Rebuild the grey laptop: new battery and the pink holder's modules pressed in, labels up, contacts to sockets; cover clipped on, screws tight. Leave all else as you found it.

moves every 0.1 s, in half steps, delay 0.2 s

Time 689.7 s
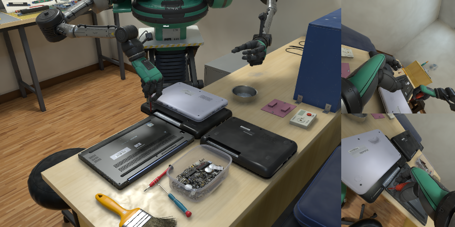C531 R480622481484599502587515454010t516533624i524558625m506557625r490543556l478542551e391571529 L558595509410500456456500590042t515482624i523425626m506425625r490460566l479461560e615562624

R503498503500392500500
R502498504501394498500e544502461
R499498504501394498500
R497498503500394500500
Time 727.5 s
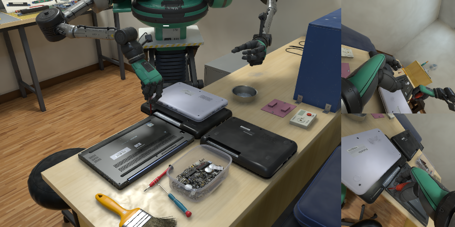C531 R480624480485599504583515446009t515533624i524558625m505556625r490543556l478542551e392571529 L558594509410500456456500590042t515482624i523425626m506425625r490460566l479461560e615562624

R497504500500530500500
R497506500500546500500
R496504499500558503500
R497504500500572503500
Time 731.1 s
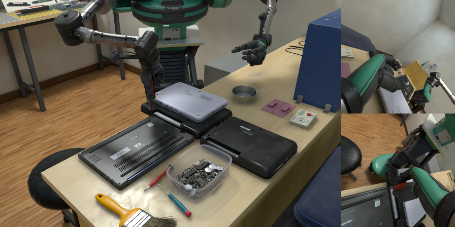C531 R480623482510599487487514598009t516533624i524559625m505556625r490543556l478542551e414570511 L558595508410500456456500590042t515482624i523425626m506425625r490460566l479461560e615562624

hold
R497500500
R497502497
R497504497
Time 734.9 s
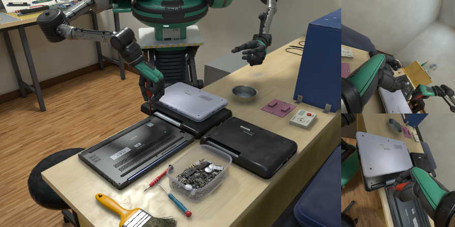C531 R480624481484599494598515490009t516533624i524558625m505556625r490543556l478542551e393571528 L558594509410500456456500590042t515482624i523425626m506425625r490460566l479461560e615562624

R500506500500544500500
R499504502500520500500
hold
hold
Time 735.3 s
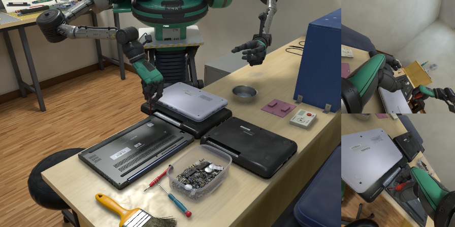C531 R480624480483599502584515447009t515533624i524558625m505556625r490543556l478542551e392572529 L558594509410500456456500590042t515482624i523425626m506425625r490460566l479461560e615562624

R500506500500502500500
R500504500500514500500
R500504500500530500500
R498504499500546500500
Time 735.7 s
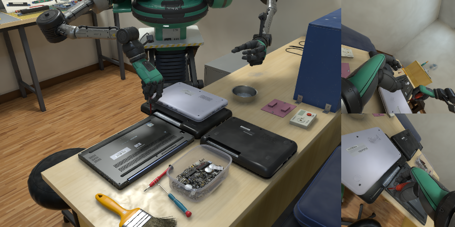C531 R480624480484599502582514444009t515533624i524558625m505556625r490543556l478542551e392573529 L558594509410500456456500590042t515482624i523425626m506425625r490460566l479461560e615562624

R498504499502558501500
R498506499502570501500
R498504499500580500500
R497504500500584500500
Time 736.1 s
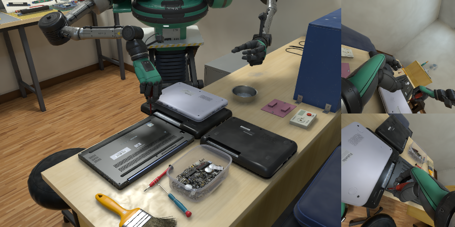C531 R480624480485599508557515419009t515533624i524558625m505556625r490543556l478542551e393575529 L558594509410500456456500590042t515482624i523425626m506425625r490460566l479461560e615562624

R497504500500582500500
R498504499502572501500
R500504500500556503500
R499504502500532503500
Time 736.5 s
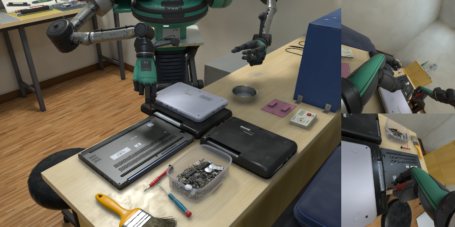C531 R480624480493599514503515401009t515533624i524558625m505556625r490543556l478542551e400581526 L558594509410500456456500590042t515482624i523425626m506425625r490460566l479461560e615562624

R499506502500512500500
hold
hold
hold
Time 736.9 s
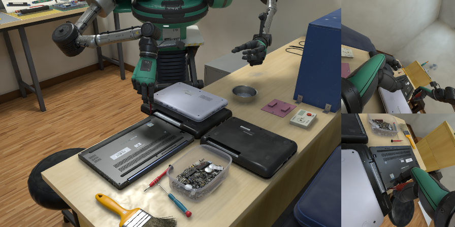C531 R480624480496599515483514403009t515533624i524558625m505556625r490543556l478542551e405584524 L558594509410500456456500590042t515482624i523425626m506425625r490460566l479461560e615562624

R500496500
R502488501502494501500
R502488501502458501500t501516495
R500494503500418500500
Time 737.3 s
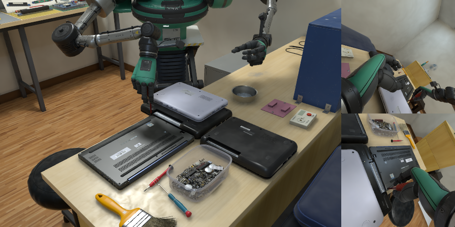C531 R480623480495599516483515403009t515533624i524558625m505556625r490543556l478542551e405584524 L558595508410500456456500590042t515482624i523425626m506425625r490460566l479461560e615562624

R502496504500396500500e440458526
R502498504501392498500
R503498503500392497500
R503498503500394497500
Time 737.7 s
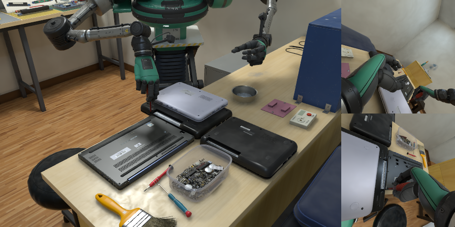C531 R480622481486598511540516410009t515533624i524558625m505556625r490543556l478542551e398579527 L558594509410500456456500590042t515482624i523425626m506425625r490460566l479461560e615562624

R500498503501394498500
R499498502503392497500
R500498503503392497500
R502496501500392497500
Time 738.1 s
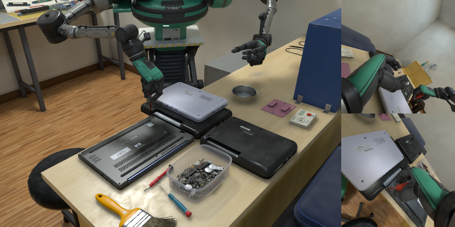C531 R480622481482598500591517463009t515533624i524558625m505556625r490543556l478542551e392573529 L558594509410500456456500590042t515482624i523425626m506425625r490460566l479461560e615562624

R499498502501392498500
R499498502503392500500
R499500502503394500500e551498456
R499500502502394501500
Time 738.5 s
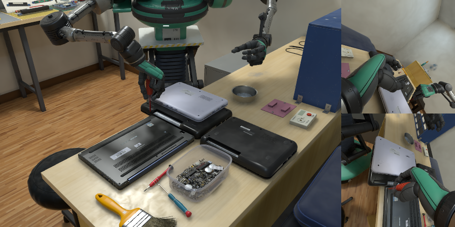C531 R480622481488599489591515538009t515533624i524558625m505556625r490543556l478542551e397573524 L558594508410500456456500590042t515482624i523425626m506425625r490460566l479461560e615562624

R499500502502394501500
R499500502502392501500
R498500499502392501500e553482463
R498500499500400503500e543460463
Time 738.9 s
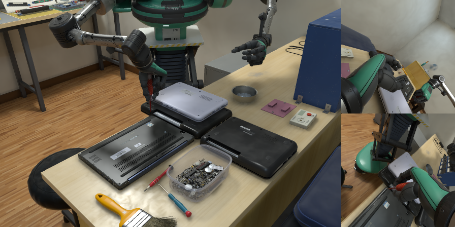C531 R480622481499599485538514591009t515533624i524558625m505556625r490543556l478542551e408573516 L558595508410500456456500590042t515482624i523425626m506425625r490460566l479461560e615562624

R498500499500438503500
R498498499500476503500
Re501492498
R499498502500500500500
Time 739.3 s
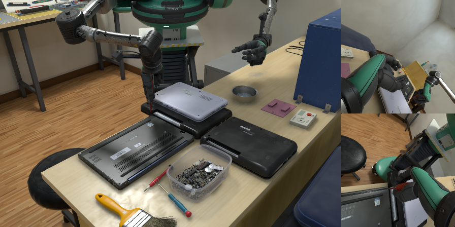C531 R480623481507599487483514598009t515533624i524558625m505556625r490543556l478542551e416568509 L558595508410500456456500590042t515482624i523425626m506425625r490460566l479461560e615562624

hold
R500502500
R501506498
R503510500
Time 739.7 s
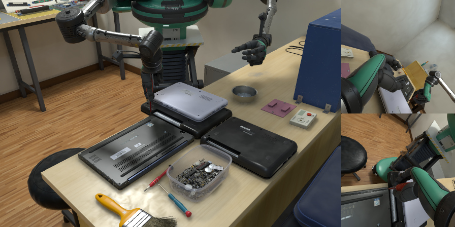C531 R480622481507599487482514597009t515533624i524558625m505556625r490543556l478542551e417567509 L558595509410500456456500590042t515482624i523425626m506425625r490460566l479461560e615562624

R502508501
hold
hold
R500502500500508500500
R498502499500522500500
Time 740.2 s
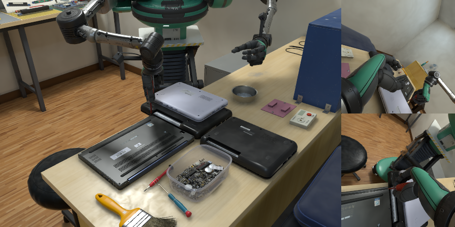C531 R480624481507599487482514597009t515533624i524558625m505556625r490543556l478542551e417568509 L558594509410500456456500590042t515482624i523425626m506425625r490460566l479461560e615562624

R500502497500536500500
R501504498500550500500
R501504498500564500500
R500502500500580500500
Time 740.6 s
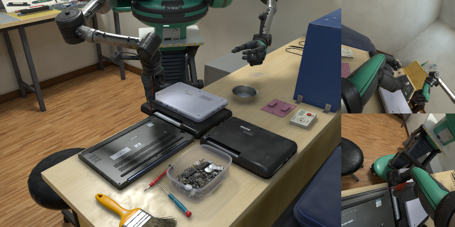C531 R480624481505599486496514599009t515533624i524558625m505556625r490543556l478542551e415568510 L558595509410500456456500590042t515482624i523425626m506425625r490460566l479461560e615562624

R498504499500588500500
R500504497500588497500
R498502499500578497500
R498504499500564500500
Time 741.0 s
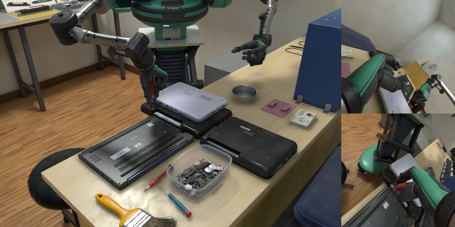C531 R480624481497599486547514587009t515533624i524558625m505556625r490543556l478542551e408570514 L558595509410500456456500590042t515482624i523425626m506425625r490460566l479461560e615562624

R498504499500544500500
R500504500500522500500
hold
hold
